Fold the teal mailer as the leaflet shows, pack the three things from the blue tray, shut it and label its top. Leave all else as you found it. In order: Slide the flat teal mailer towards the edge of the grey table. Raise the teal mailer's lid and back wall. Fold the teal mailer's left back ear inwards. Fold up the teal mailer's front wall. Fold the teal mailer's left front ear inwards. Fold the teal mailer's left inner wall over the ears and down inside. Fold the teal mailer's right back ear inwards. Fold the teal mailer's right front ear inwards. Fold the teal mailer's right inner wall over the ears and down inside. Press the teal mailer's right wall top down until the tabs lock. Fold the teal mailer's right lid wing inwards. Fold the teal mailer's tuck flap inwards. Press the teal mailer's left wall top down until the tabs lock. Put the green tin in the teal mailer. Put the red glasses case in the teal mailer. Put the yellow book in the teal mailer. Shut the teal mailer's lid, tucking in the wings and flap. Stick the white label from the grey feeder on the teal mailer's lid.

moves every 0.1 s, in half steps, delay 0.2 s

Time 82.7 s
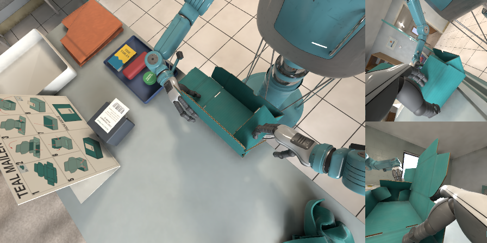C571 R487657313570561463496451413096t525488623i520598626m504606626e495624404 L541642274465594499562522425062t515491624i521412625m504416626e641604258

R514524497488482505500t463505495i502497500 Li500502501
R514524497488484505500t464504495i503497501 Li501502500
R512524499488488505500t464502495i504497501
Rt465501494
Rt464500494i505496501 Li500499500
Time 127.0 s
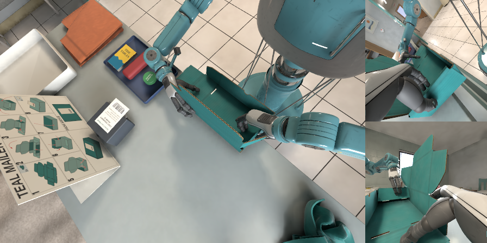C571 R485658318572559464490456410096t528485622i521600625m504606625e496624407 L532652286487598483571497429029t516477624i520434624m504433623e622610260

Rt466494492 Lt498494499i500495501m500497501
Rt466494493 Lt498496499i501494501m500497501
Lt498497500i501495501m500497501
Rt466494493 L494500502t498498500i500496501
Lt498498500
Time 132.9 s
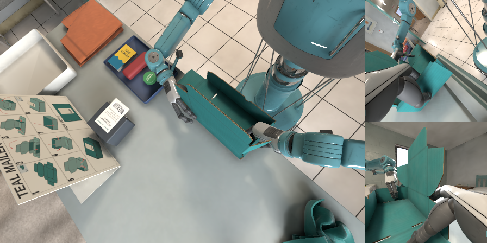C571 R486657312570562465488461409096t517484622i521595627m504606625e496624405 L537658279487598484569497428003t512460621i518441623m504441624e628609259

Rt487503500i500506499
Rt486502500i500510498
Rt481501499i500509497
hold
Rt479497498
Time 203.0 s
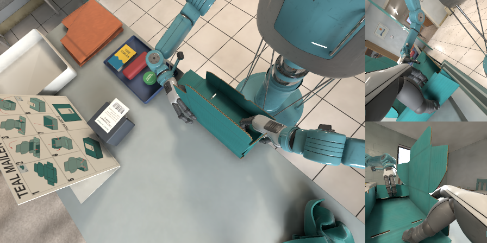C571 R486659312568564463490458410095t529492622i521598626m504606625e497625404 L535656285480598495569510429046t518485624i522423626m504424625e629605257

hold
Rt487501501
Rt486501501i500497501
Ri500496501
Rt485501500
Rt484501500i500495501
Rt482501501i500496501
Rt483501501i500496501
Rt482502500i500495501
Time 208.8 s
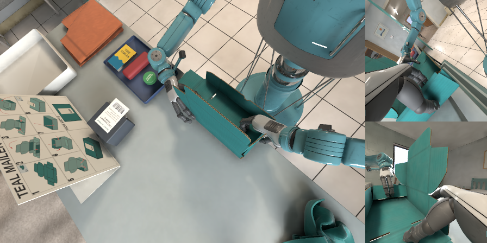C571 R486658313566563460485459410093t526493623i520596626m504606625e498626407 L535656286480598495569510429046t518485624i521423625m504424625e629605257

R502518500494502504500i501497501 L498504498496500498500t497500500i500505500m500505500
R500518502494506504500t481502500 L500510498492498496500
R500518502494508506500t481501500i501496501 L500512498490498494500i500499500m500505500
R500518502494508506500t486501500i500498500 L500512496490498494500m500505500
R502518502494506504500t484500500i500499500 L500512492494498494500m500505500
R502518502494504504500t483501499i500501499 L500512492t500492499i500506499m500501499
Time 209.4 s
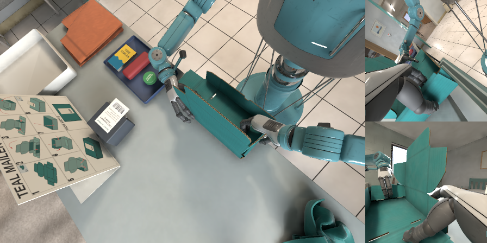C571 R485658313565563458482459411093t527493623i521595627m504606625e499626408 L535657285483598490570505429042t515485624i521426625m504428625e628605257

L502512492
Ri500501500 L504512492i500507499m500501499
Rt482500500 L504510490t501495500m500503500
L502508490i500505500
Rt481501500 L505506488t500498500m500503500
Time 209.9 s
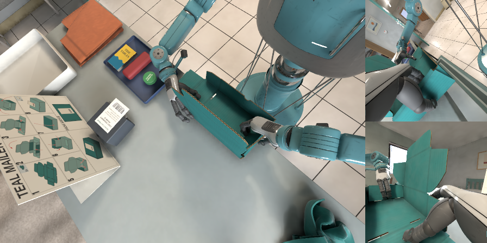C571 R485659313564563456480458411093t528493622i521596626m504606625e500627410 L536659284485598487571502429034t515479624i521428625m504430624e628605257

Ri500498500 L507506488t500498500m500504500
Rt480500499 L507506488i499506499m500504499
Rt479500499 L507506488t500497499i499505499m500503499
R502516500t479499499i500497501 L507506488t500497499
Rt478499499i500496501 L507506488
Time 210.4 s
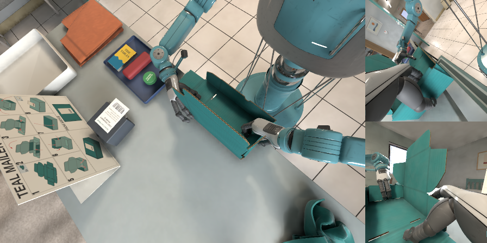C571 R485659313564563456480458411091t527495623i521596626m504606625e500627410 L536659283485598488571502429031t515476624i521429625m504430625e629605257

Lt500497500i500506499
Rt477498499i500498501 Lt500497499i500507498m500505499
Lt501496499i500508498
Rt476499498i500499500 Lt501495499i500509498
Rt476499498i500500499 L504504492m500506499
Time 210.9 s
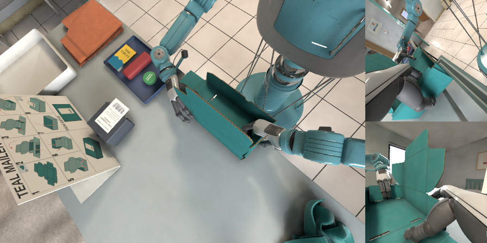C571 R485659313564563455479458412090t527496624i521595627m504606625e500627410 L537660282485598488571502429029t515473623i521428625m504429625e629605257

Rt475499498i500502499 Lt500494499i500510498
Rt477498498i501501500 Lt500493498i500511498m500506498
Ri501501500 Lt501492498m500507498
Rt476497498 Li499512498
Ri500498500 Lt501491498i499512497
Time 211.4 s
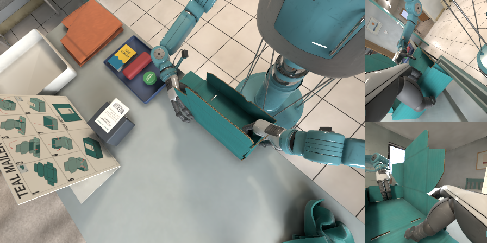C571 R485659313564563455479458412089t526497624i520597626m504606625e500627410 L537660282485598488571502429028t515472623i521429625m504430625e629605257

Ri500498501 Lt501490497i500513497m501507498
Rt475498497i500497501 Lt501489497m501508498
Rt474498497 Lt501488497i500514497
Ri501499500 L502504494t501487496i499514496
Rt476498498 Lt501486496i499515496m500509497
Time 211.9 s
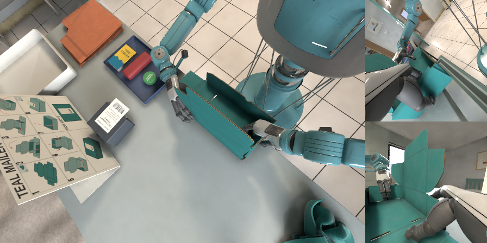C571 R485658313564562455479458412089t526497624i521597627m504606625e500627410 L537660282485598488571502429026t516471623i521429625m504430625e629605257

Ri501501500 Li499516496
Lt501485495
Lt502484495i500516495m500509497
Rt474498497 Lt502483494i500517495
Lt502482494m500510497
Rt473498497i500500499 Lt502481494i499518495
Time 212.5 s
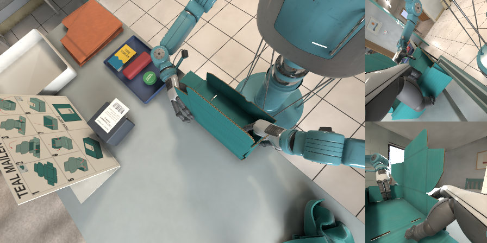C571 R485658313564563455479458412090t526498624i521598626m504606625e500627410 L537660282485598488571502429025t515471623i521430625m504431625e629605257

Rt474498497
Lt502479493i499519494m501511496
Rt474498497i500498501
Ri500496502
Ri500495502
Ri500498500
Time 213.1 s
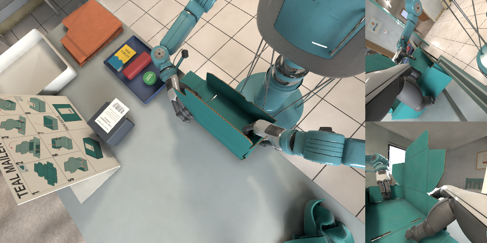C571 R485658313564562455479458412090t525497624i521599625m504606625e500627410 L537660282485598488571502429024t515470623i521431625m504431625e629605257

hold
Ri500501499
hold
hold
Ri500499501
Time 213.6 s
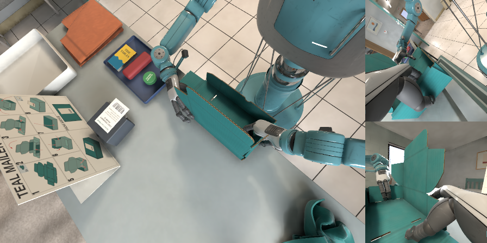C571 R485658313564562455479458412089t525497624i521597626m504606625e500627410 L537660282485598488571502429024t515470623i521431625m504431625e629605257

Ri500498501
Ri500497501
hold
hold
hold
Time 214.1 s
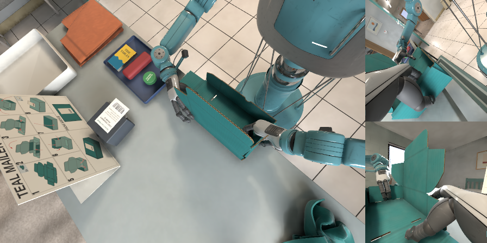C571 R485658313564562455479458412090t525497624i520597626m504606625e500627410 L537660282485598488571502429024t515470623i521431625m504431625e629605257

Ri501498500
hold
Ri501498501
Ri500496501
Ri500497501
Ri500499500
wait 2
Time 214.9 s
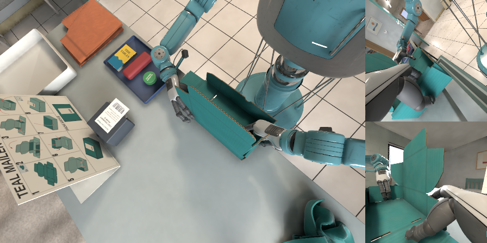C571 R485658313564562455479458412089t525497624i521596627m504606625e500627410 L537660282485598488571502429024t515470623i521431625m504431625e629605257

Ri501500500
hold
hold
Ri499500500
hold
hold
Ri501500500
hold
Rt474498497i501500500
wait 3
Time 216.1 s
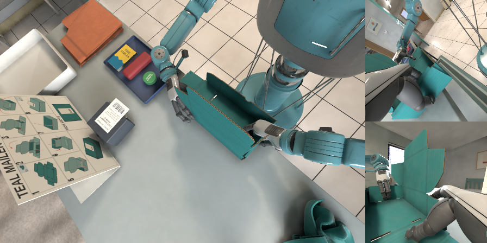C571 R485658313564562455479458412090t525497624i521597626m504606625e500627410 L537660282485598488571502429024t515470623i521431625m504431625e629605257

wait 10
Ri500499500
hold
hold
hold
hold
hold
hold
Ri501499500
Ri501498500
hold
Ri500498501
Ri500498501
Ri500497501
Ri500496501
hold
